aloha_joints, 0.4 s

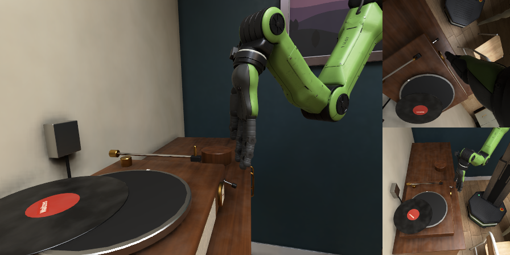R joints 32 2 99 -105 -156, 622 -218 1107, 83 -27 -48, -41 30 -86, 29, tips 56 104 74, 26 143 98, 5 153 102, -18 145 98. Torso joints 864. Camera 846 125 1172, -47 -87 -16, -87 48 -5
[0.551, 0.039, 1.723, -1.841, -2.731, 0.30, 0.056, 0.104, 0.074, 0.026, 0.143, 0.098, 0.005, 0.153, 0.102, -0.018, 0.145, 0.098, 0.864]

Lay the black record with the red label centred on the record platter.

[0.571, 0.026, 1.604, -1.649, -2.160, 0.31, 0.057, 0.104, 0.074, 0.026, 0.143, 0.098, 0.005, 0.153, 0.102, -0.018, 0.145, 0.097, 0.864]
